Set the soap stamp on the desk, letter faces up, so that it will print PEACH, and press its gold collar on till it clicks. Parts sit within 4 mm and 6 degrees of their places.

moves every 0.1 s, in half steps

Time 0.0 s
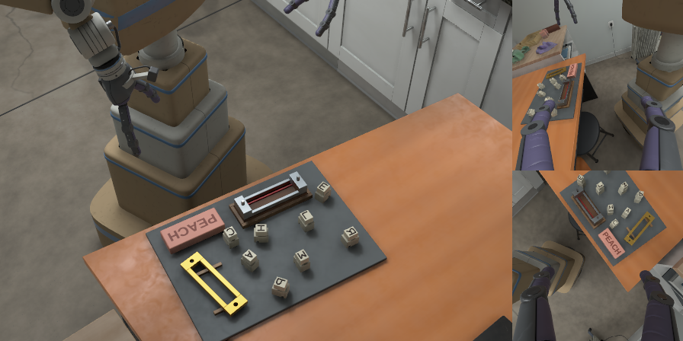C551 R435771504529595496482501402126t500426646i500574647e362684511 L522777592433554450454523586126t500575646i500426647e542735677

R499496502 L498498503
B500497504
B500490515
R497498501 B500480529
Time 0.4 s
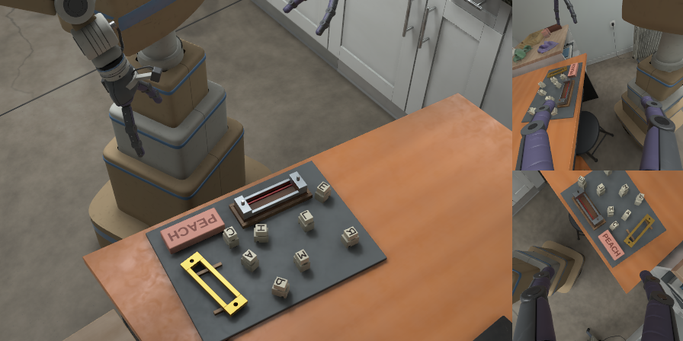C551 R438771502529596496485501401126t500426646i500574647e363684509 L521777593434554447451523584126t500575646i500426647e540735678

B500469543
B501461555
B502455564
B502451570
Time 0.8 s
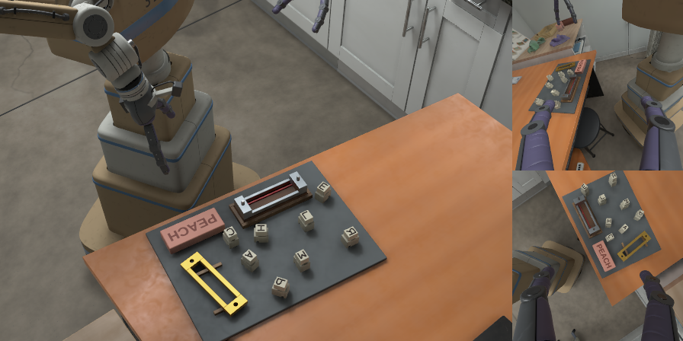C551 R450771490530595502502501400126t500426646i500574647e374684486 L516777594444554437438523575126t500575646i500426647e522735681

B502449573
B502449573
B502451569
B502456562
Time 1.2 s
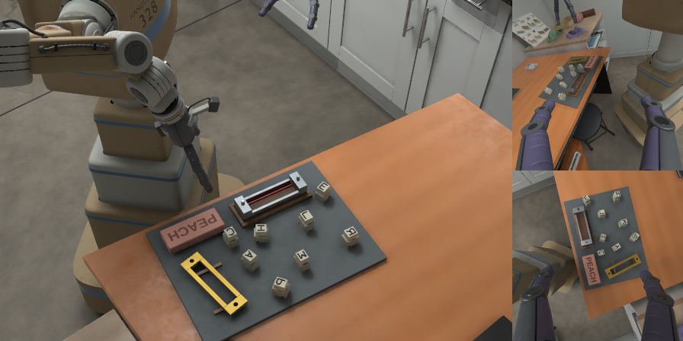C551 R467771478529595508523501403126t500426646i500574647e395684459 L510777594459554427423523560126t500575646i500426647e498735681

B501464552
B500472541
B500481528
B500491512
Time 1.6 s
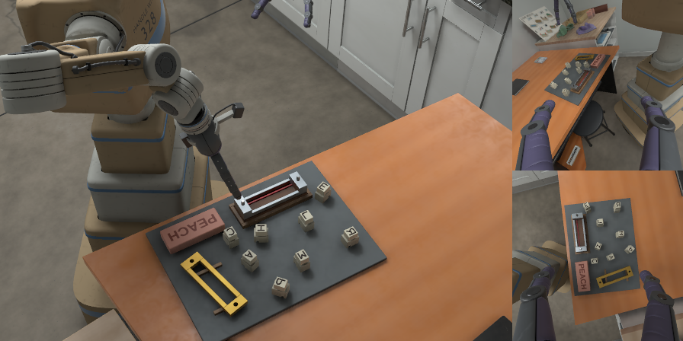C551 R477771474528595511534501406126t500426646i500574647e410684446 L508777594467554423417523551126t500575646i500426647e483735678

hold
hold
hold
hold
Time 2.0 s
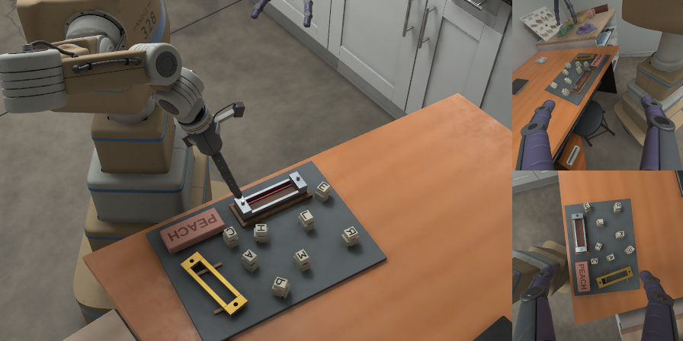C551 R477771475528595511534501406126t500426646i500574647e410684445 L508777594467554423417523551126t500575646i500426647e483735678

R499498497501502498500t500504500i500496500
R500498496503508499500t500512500i500488500
R505502487510520499500
R512506477517534499500t500510499i500489499
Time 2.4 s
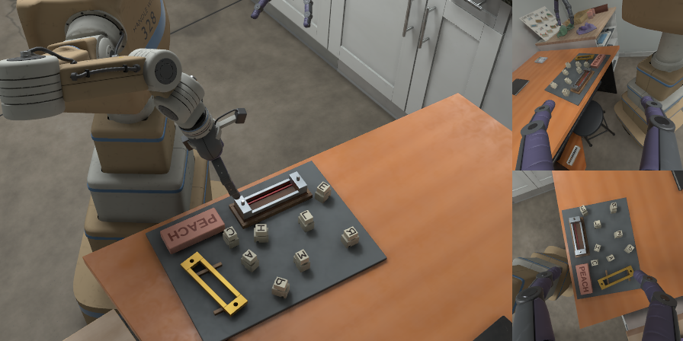C551 R478772473529595513524506403109t500437646i500562647e409686444 L508777594467554423417523552126t500575646i500426647e483735678

R515512467522546499500t500507500i500490500
R516518461528556500500t500506500i500489500
R516526461531558502500t500505500i500488500
R516536465531558507500t500506500i500489500
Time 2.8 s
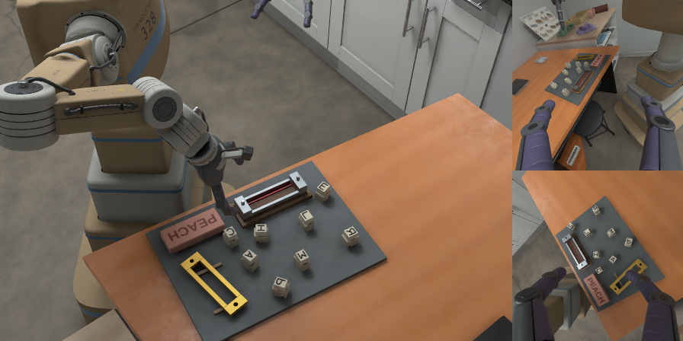C551 R483777464535592520484527405088t500445646i500549647e406695438 L508777594467554423417523552126t500575646i500426647e483735678

R514544473529556510500t500507500i500489500
R512552479532556512500t500508500i500488500
R510562487532556517500t500508500i500488500
R510568494532554521500t500508500i500488500
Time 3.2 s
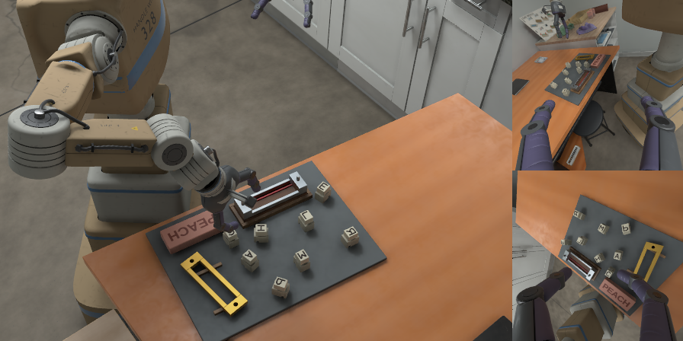C551 R486790460534590528444543429066t500454646i500536647e409706434 L508777594467554423417523552126t500575646i500426647e483735678

R509576505530552525500t500508500i500488500
R510582515527550528500t500508500i500495500
R510586522522548534500t500511500i500494500
R506586529519546539500t500512500e558680509
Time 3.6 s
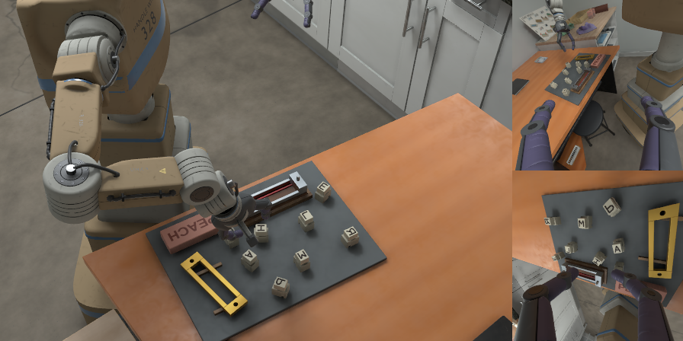C551 R489808464525590535414537464046t500465646i500528647e418730430 L508777594467554423417523551126t500575646i500426647e483735678

R502556536511540539500t500505500i500498500e566616523
R504520540502534539500t500507498i500486496e579556524
R507500532496530537500t500502499i500497499e579506519
R508496519489528533500t500511498i500486496e577472516
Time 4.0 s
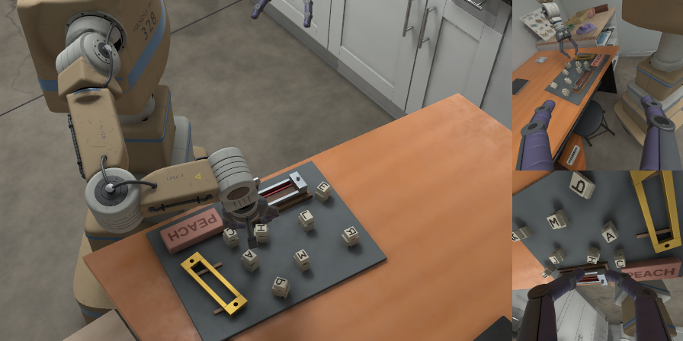C551 R489814470507594533401511489030t500472645i500520645e432745434 L508777594467554423417523552126t500575646i500426647e483735678

R509496508483526529500t500502501i500506502e576454517
R511498497476526528500e581450525
R518506478465530528500e596450539 L496498502
R528516456453532523500e599454552
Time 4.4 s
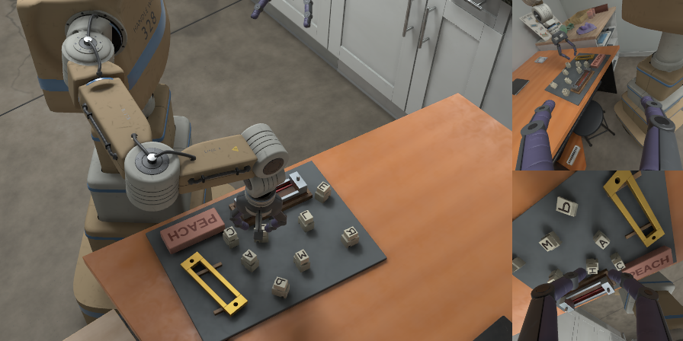C551 R493816467492599513401490511033t500475646i500524647e448735439 L508777594467554423417523552126t500575646i500426647e483735678

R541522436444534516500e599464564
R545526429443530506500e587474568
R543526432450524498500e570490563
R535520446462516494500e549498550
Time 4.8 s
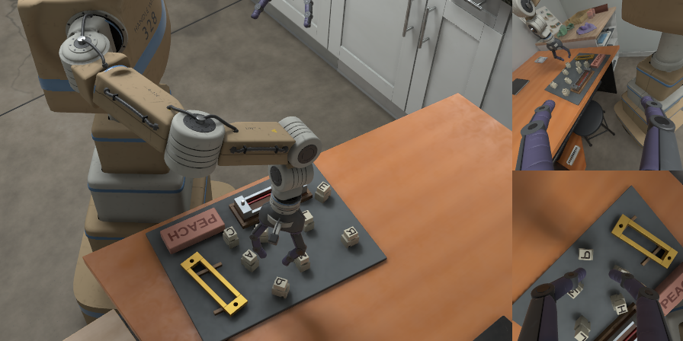C551 R502822452487597479406495534034t500474646i500525647e465729452 L508777594467554423417523552126t500575646i500426647e483735678

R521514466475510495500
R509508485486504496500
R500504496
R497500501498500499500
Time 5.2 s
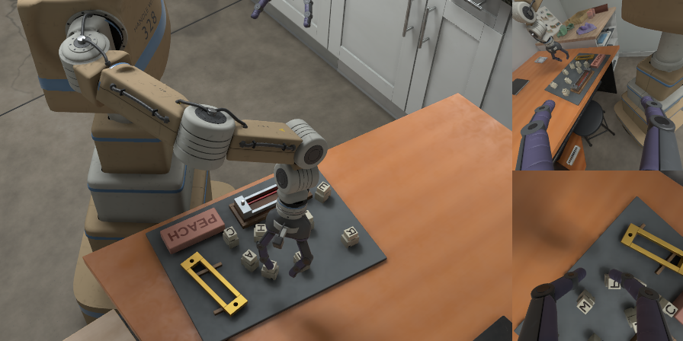C551 R505823448488595471407500537034t500474646i500525647e469729456 L508777594467554423417523552126t500575646i500426647e483735678

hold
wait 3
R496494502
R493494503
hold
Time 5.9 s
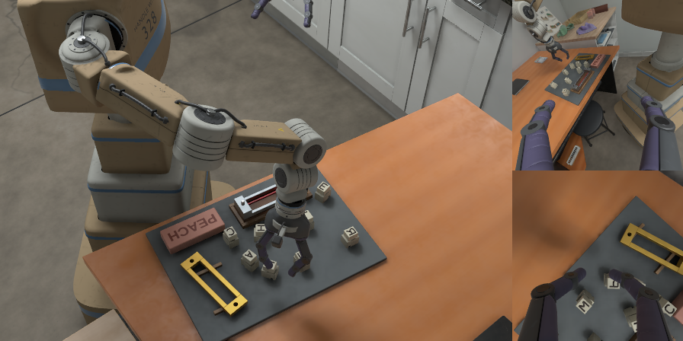C551 R504823448488595471407500537034t500474646i500525647e469729456 L508777594467554423417523552126t500575646i500426647e483735678

hold
hold
R493500508
R486504515
R475510530501498498500e502494501
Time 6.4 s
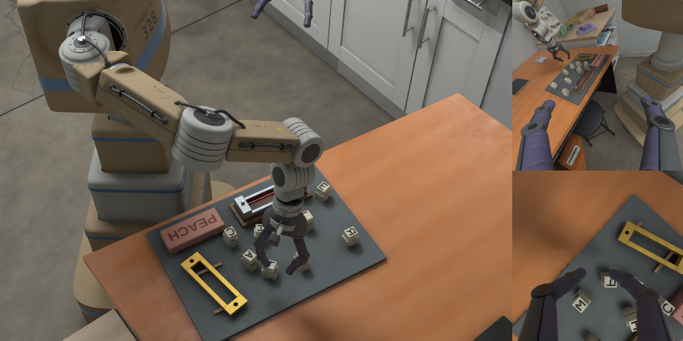C551 R503824450488595471407500537034t500474646i500525647e469729455 L508777594467554423417523552126t500575646i500426647e483735678

R467514539503496499500t500501500i500499500
R472512535t500506498i500490497
R482508522t500503500i500497500
R491502511t500508498i500487496
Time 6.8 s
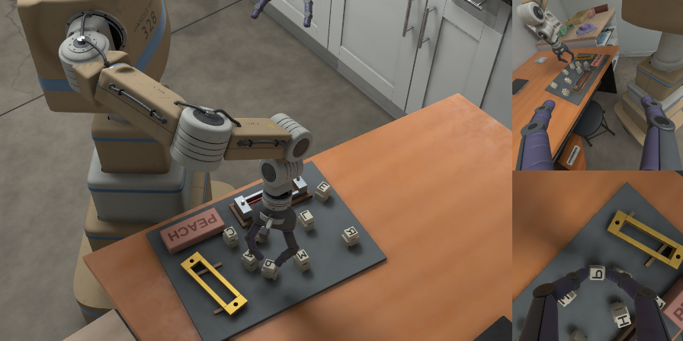C551 R498827456489595471407500536025t500478645i500520646e468729455 L508777594467554423417523552126t500575646i500426647e483735678

Rt500498501i500501501
Rt500499501i500503501
hold
hold
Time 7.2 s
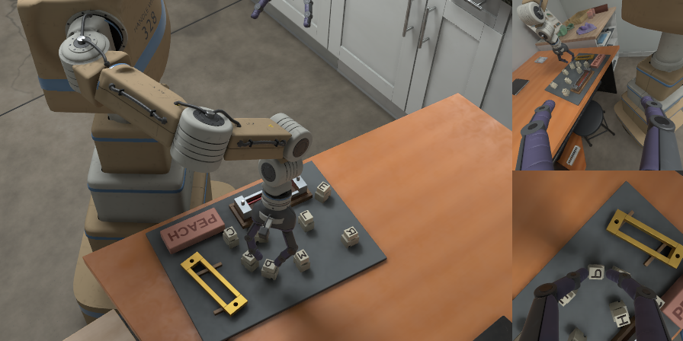C551 R498827456489595472407500536026t500478646i500520646e468729455 L508777594467554423417523552126t500575646i500426647e483735678

hold
R498502499t500498500i500503500
R499506497
R499512497500502500500i500502500
R500518500
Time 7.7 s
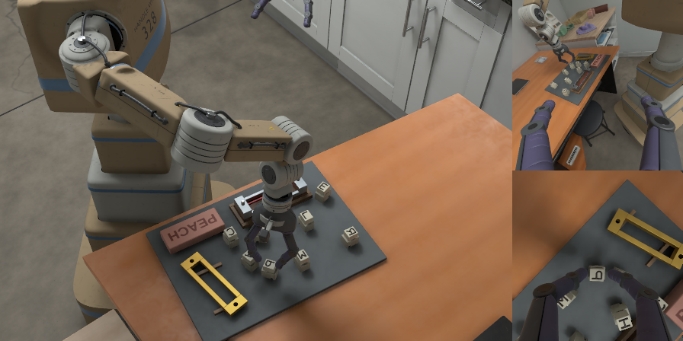C551 R498829456489595472407500536031t500476646i500524647e469730455 L508777594467554423417523552126t500575646i500426647e483735678

R500522500
R497522501
R497514501
R497508501
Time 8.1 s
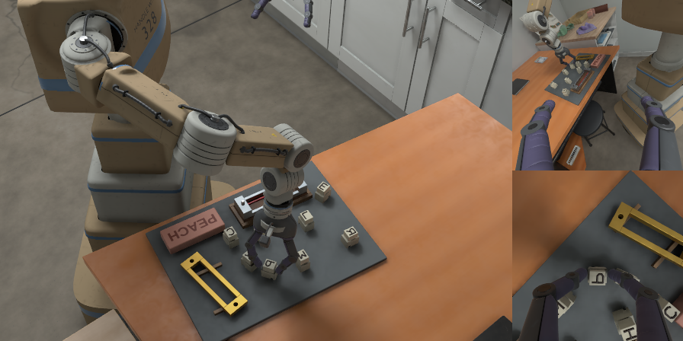C551 R498834456488595472407499537031t500476646i500524647e470734457 L508777594467554423417523552126t500575646i500426647e483735678

hold
hold
Rt500505500i500495500
hold
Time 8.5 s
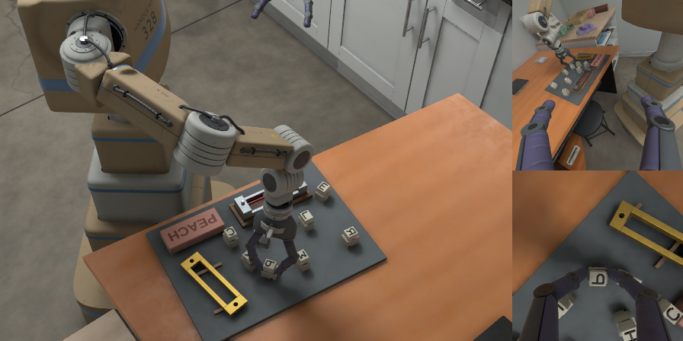C551 R498835456489595472407500537027t500478646i500522647e470734457 L508777594467554423417523552126t500575646i500426647e483735678

Rt500505500i500495500
Rt500505500i500495500
Rt500502499i500497499
Rt500507497i500490496
Rt500511495i500482493
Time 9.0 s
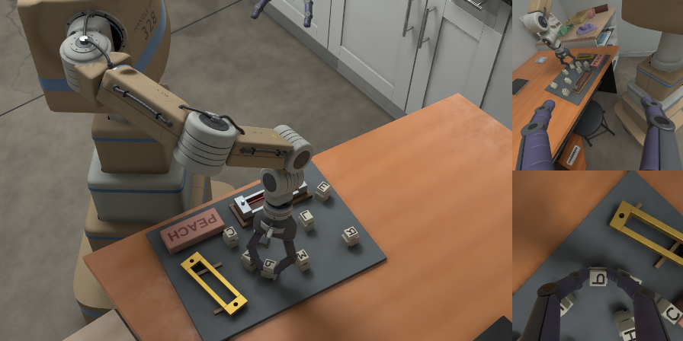C551 R498835456489595472407500537021t500481646i500519647e470734457 L508777594467554423417523552126t500575646i500426647e483735678

Rt500513495i500481492
hold
hold
R497486505500496500500
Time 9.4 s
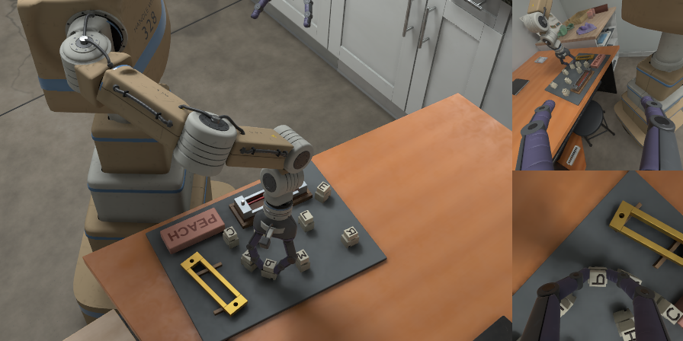C551 R498834456489595472407500536019t500482646i500518646e470734457 L508777594467554423417523552126t500575646i500426647e483735678

R495470509500490500500
R493444519500472500500
R491424530500456500500
R490426540500442500500e491448492 Le503498495
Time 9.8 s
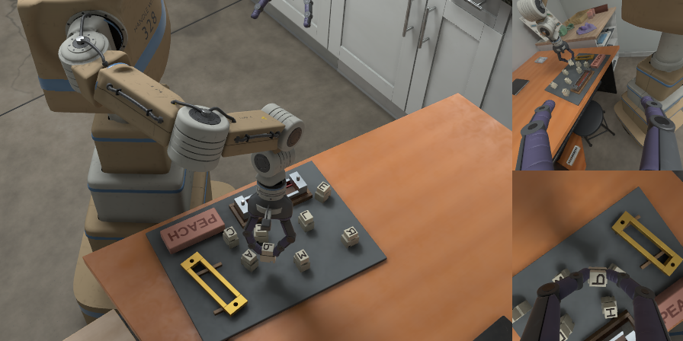C551 R498824459495595470402500517019t500482646i500518646e467727454 L508777594467554423417523552126t500575646i500426647e483735678

R488444544500434500500e498450503
R488468547499430502500e500460504
R488488547499432502500
R488496547500430500500
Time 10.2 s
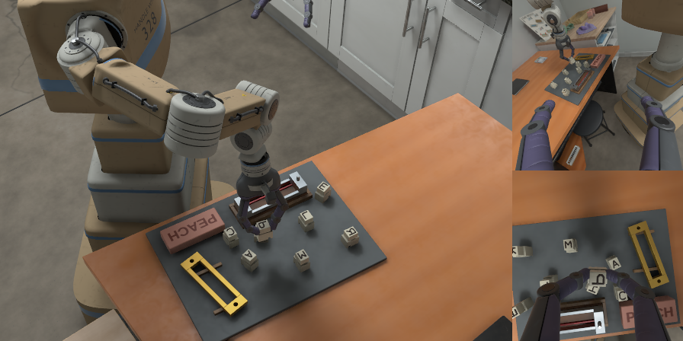C551 R496817470512595471408500461019t500482646i500518646e466719454 L508777594467554423417523552126t500575646i500426647e483735678

R489498545500430500500
R488498544500430500500
R488498544502432501500
R489498545502430501500
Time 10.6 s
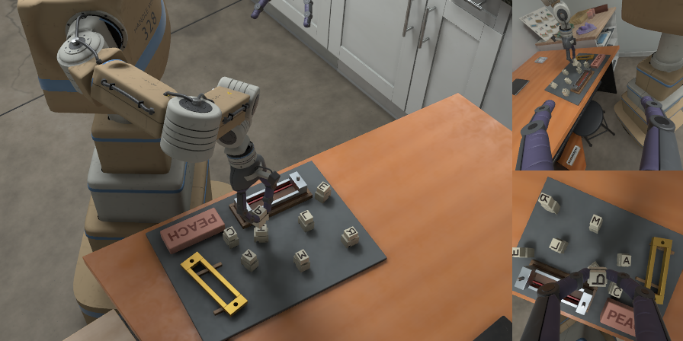C551 R494817479523595480434500425019t500482646i500518646e465719452 L508777594467554423417523552126t500575646i500426647e483735678

R489498545500430500500
R489496545500430500500
R490496543500430500500
R492498544500428500500
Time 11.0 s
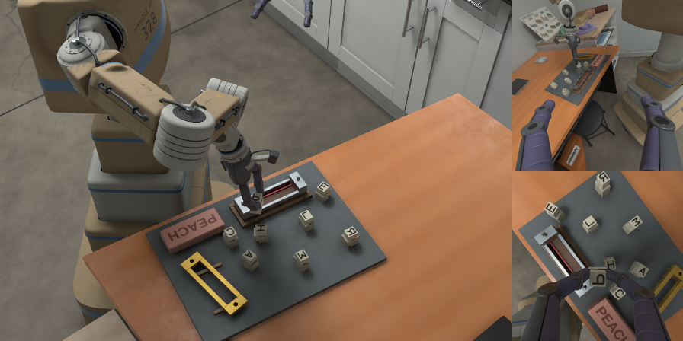C551 R493817490530595495487499401019t500482646i500518646e462721449 L508777594467554423417523552126t500575646i500426647e483735678

R492500544500430500500
R492506544502432501500
R491514542502434501500
R493528531501448498500e496520495
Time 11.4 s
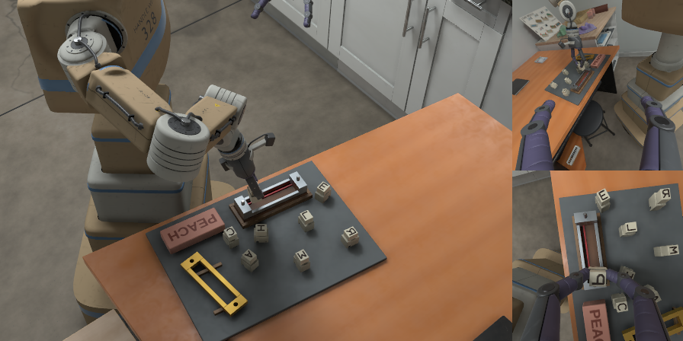C551 R491820499528595510536499407019t500482646i500518646e460725447 L508777594467554423417523552126t500575646i500426647e483735678

R495536520501464498500
R497528512500480500500
R497518505
hold
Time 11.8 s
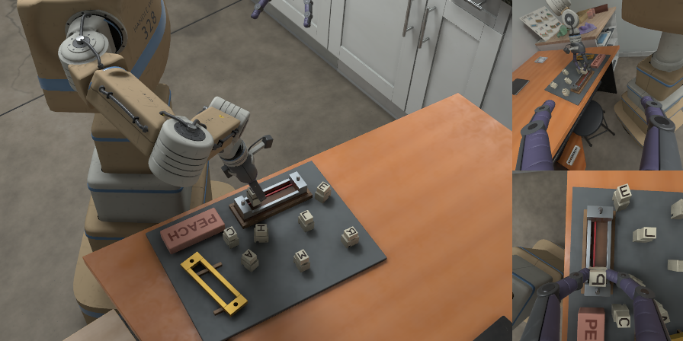C551 R491826501527595513547499412019t500482646i500518646e460728447 L508777594467554423417523552126t500575646i500426647e483735678

R497500501
hold
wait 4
R498496499
hold
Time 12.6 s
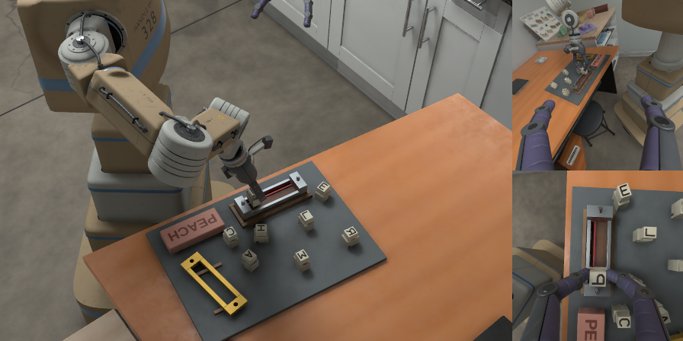C551 R491826501527595514547499412019t500482646i500518646e460729447 L508777594467554423417523552126t500575646i500426647e483735678

hold
hold
R497500501
R496504500497500501500
R496506500
